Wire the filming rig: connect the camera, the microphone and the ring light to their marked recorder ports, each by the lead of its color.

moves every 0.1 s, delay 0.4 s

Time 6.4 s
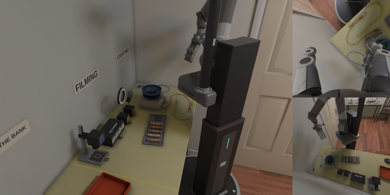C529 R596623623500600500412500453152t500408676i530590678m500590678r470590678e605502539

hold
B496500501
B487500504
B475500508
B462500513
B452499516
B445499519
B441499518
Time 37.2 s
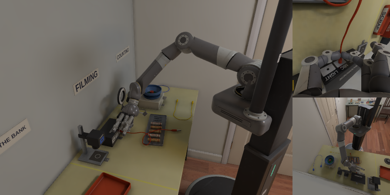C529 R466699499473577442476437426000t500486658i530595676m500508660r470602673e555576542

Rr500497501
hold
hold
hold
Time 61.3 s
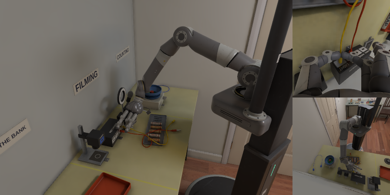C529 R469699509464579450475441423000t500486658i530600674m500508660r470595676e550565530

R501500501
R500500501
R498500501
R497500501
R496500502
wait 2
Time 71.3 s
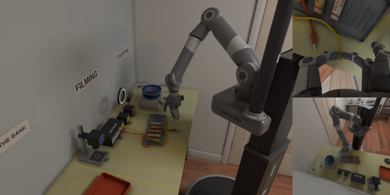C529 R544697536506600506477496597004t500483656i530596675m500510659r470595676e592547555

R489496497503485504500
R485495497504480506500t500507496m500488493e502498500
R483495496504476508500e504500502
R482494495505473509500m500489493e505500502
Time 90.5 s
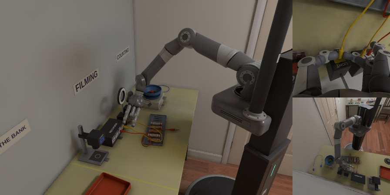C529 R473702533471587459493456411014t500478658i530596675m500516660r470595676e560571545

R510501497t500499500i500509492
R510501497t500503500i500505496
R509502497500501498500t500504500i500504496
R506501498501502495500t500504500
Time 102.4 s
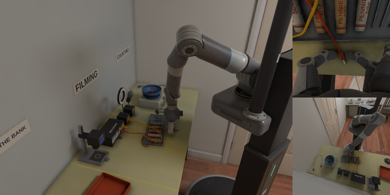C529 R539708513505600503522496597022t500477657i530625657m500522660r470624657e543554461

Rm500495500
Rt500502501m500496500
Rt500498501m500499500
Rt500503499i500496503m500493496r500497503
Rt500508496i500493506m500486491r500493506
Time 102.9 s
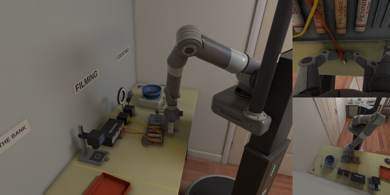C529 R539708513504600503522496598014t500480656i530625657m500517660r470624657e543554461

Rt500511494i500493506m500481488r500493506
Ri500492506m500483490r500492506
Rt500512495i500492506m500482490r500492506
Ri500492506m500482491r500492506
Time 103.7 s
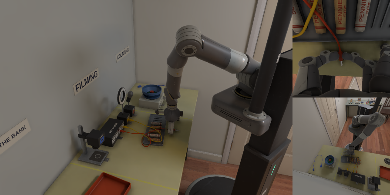C529 R539708513504600503522496598006t500482655i530617663m500512657r470616664e542554461

R501477500i500492505r500492505
R500486500i500492505
R500496501500500500500i500491504
hold
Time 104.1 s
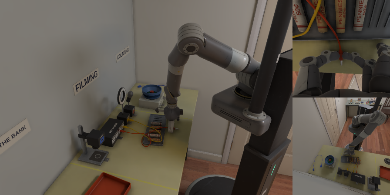C529 R539704513504600504522495597005t500484656i530609669m500512659r470607670e545550460

hold
R500500502500497500500
R499499505499493500500t500511495i500499501m500481489r500500499
R498497510498488500500t500510495m500483490e499498512
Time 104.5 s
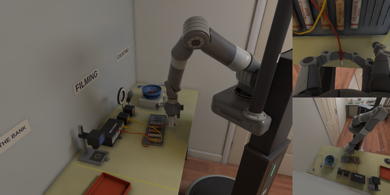C529 R539697513504600504522496598005t500484656i530599674m500512659r470599675e548545459

R497496514497482500500t500509496m500483491r500499500
R496496519497476499500m500484491r500496501
R495495523496472499500
R494495523496471500500m500485491
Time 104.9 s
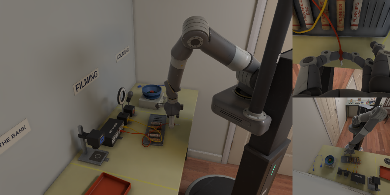C529 R539697514504600504518496598005t500484656i530595676m500512659r470599675e548545461

R493495523496470500500
R491496522496470499500
R490496520496471500500e499501522
R490497516497472503500t500508496m500485492e503497523
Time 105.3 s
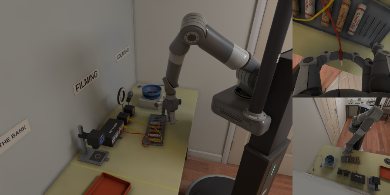C529 R537695522505600500481501598005t500483657i530594677m500512660r470595676e548543471

R490498514499472506500
R489498514499471507500
R486498513499471508500
R485499512499470508500
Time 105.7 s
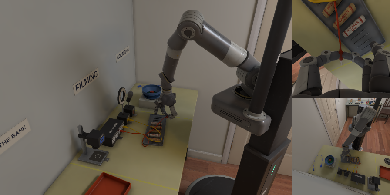C529 R533694532506600496439507579005t500484657i530594677m500512660r470594676e548542484

R485499511499470508500
R484499511498471508500
R483499511498471508500
R483500511499470508500e510504529
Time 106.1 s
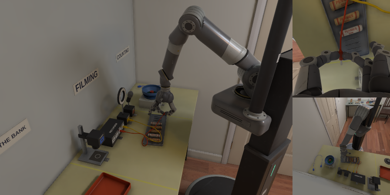C529 R527693538498600495410500544006t500483657i530594677m500512660r470594676e552539497

R484501510499470508500e508507527
R484502509499472508500
R482502510500473507500
R481502510500471507500
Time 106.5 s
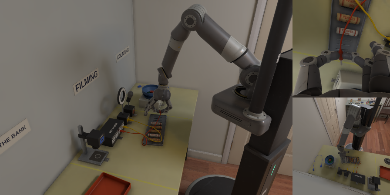C529 R520693543490599490401490499006t500483657i530594677m500512660r470594676e557538512

R480503509500470507500
R480504509500471508500
R481505509501471508500
R483505508501472507500e500517516
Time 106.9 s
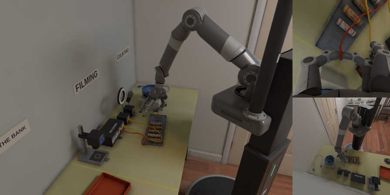C529 R512693547485597483413479456006t500483657i530594677m500512660r470594676e560542523

R485504506500475507500e499516513
R489503504500481505500e500513511
R491504505500487504500e500512509
R487508504498494503500e497518509
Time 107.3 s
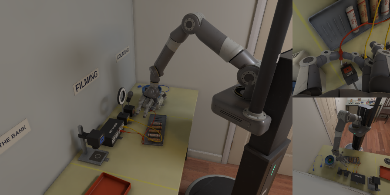C529 R504695550484596477440472426006t500483657i530594677m500512660r470594676e562549533

R483512506497499502500
R484513506496500502500
R488510504496500502500
R494506502
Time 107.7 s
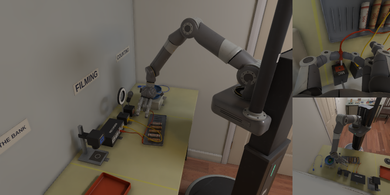C529 R498697553484595472471468410006t500483657i530594677m500512660r470594676e561556538

hold
hold
hold
R498499501
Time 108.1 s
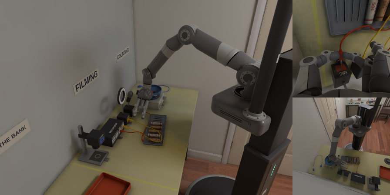C529 R491702555482592466476462411006t500483657i530594677m500512660r470594676e559566542

R495498502
R494499502
R494500502
R495500502
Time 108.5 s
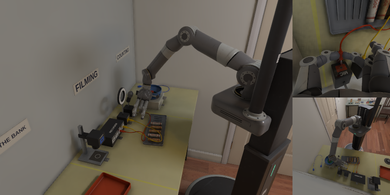C529 R490702555482592466476462411006t500483657i530594677m500512660r470594676e559566542

R497500501
R498500501
R498500501
hold
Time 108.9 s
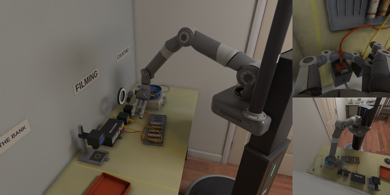C529 R488702556482592466476462411006t500483657i530594677m500512660r470594676e558568542

hold
hold
R499499500
R498499499500499500500
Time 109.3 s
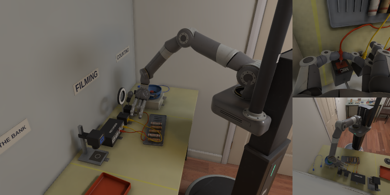C529 R487702557482592466476462411006t500483657i530594677m500512660r470594676e558569542

R498500498
R498500498500499501500
R498500498500498502500
R498500498500498502500
R497500498499498502500
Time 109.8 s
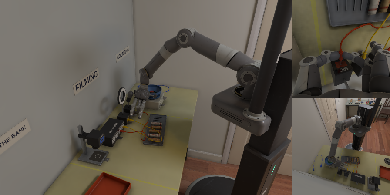C529 R486702556482592465476462411005t500483657i530594677m500512660r470594676e557569541

R496499499499497503500
R496499500500497503500
R496500501500497503500
hold
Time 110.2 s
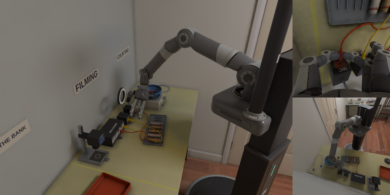C529 R485702556481592465479462410005t500483657i530594677m500512660r470594676e558569542

hold
R498499500
hold
hold
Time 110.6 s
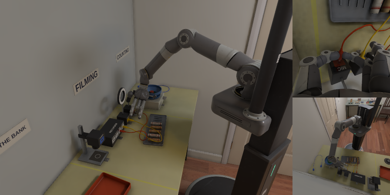C529 R484702556479591463484460410005t500483657i530594677m500512660r470594676e559571544

hold
Rt500504498m500493496
R500500499t500501500m500499500
Rt500498500m500501500
Rt500497500m500502500
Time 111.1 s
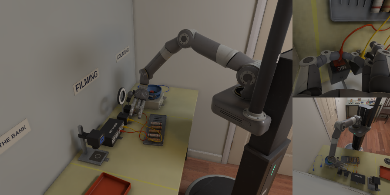C529 R484702556478591463484460410005t500483657i530594677m500512660r470594676e559571544

Rt500496499m500503499
R500500500t500492501i500509496m500509499r500509496
Rt500493500i500517491r500519490
Rt500497501i500517490m500505500r500518490
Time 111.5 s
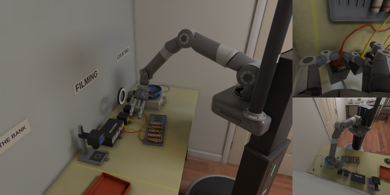C529 R484702556478591463485460410008t500482658i530594677m500513661r470594676e559571544

R501500500i500516489r500516489
R505500499t500501500i500515489r500513491
R510499497i500512491r500510493
R512499496r500506495
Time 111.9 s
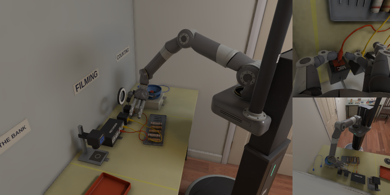C529 R484702556478591463485460410021t500476658i530602673m500520660r470602672e559571544

R510499497500501501500r500502498
R506499498i500501499r500502498
Rr500505496
R501500500
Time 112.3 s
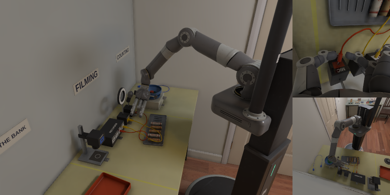C529 R486702555478591463485460410022t500476658i530622660m500521660r470622659e560569544

Rr500502498
Ri500502498
hold
Rt500505500i500502498m500495500
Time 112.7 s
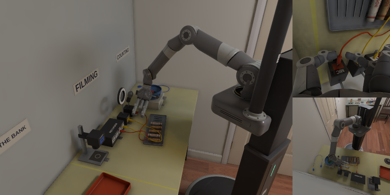C529 R489702554477590464484460410022t500476658i530624658m500521660r470622659e562566545

hold
Ri500502498m500495500
Rt500504500m500495500
Rm500495500
Rt500503500m500495500
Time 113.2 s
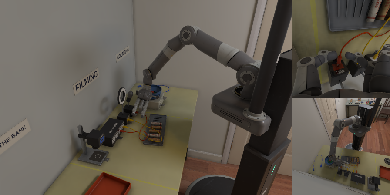C529 R489702554477590464484460410018t500478658i530623659m500519660r470624657e562567545

Rt500504500m500495500
Rt500504500m500495500
Rt500504500m500495500
Rt500504500
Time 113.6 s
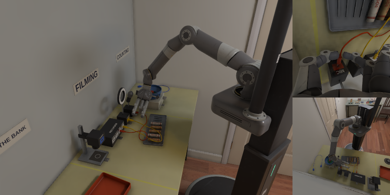C529 R489702554477590464484460410008t500482658i530622659m500513660r470624657e562567545

Rt500499500
Rt500503498i500502498m500495497r500499501
Ri500499500m500494496r500495504
Rt500504498i500498502r500494505
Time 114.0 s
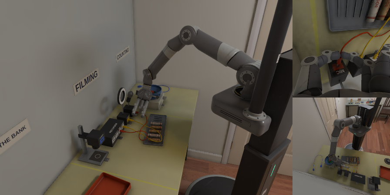C529 R489702554477590464484460410000t500486658i530622659m500508661r470624657e562567545

Ri500498502m500493497r500493506
R499500501t500505498i500498501m500493496r500492506
R497499501t500505497i500497502m500492495r500492506
R494499502i500496503m500491495
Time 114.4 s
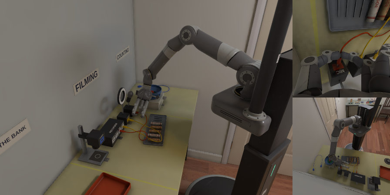C529 R489702554477590464484460410000t500486658i530619662m500508660r470622660e562567545

R493499502t500506496i500493505m500490494r500493504
R493500502i500492505r500494504
R492499503t500507496i500494504m500489493r500493504
R491499503i500494504m500488493r500492504
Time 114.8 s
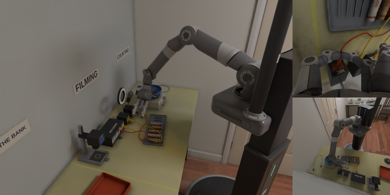C529 R488702554477590464484460410000t500486658i530616665m500508660r470613667e562567545

R490498503t500508496i500493504
R489499503r500493503
R491500503r500494503
R490499503i500496502
